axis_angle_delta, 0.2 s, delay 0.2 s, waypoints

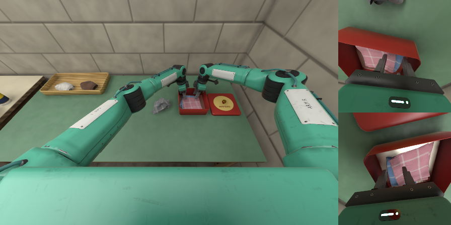R 727 -199 50, -6 16 -99, -100 1 7, 44. L 726 -118 48, -7 -29 -95, 100 0 -7, 44. Base. Head 0 54. Camera 130 -2 664, 58 0 -82, 0 -100 0

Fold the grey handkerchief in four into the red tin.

right position: 0.0 0.0 3.0; rotation: 0.24 0.80 0.54 1.0
left position: 0.0 1.0 3.0; rotation: -0.19 0.94 -0.28 1.0
base: 0.0 0.1 0.0
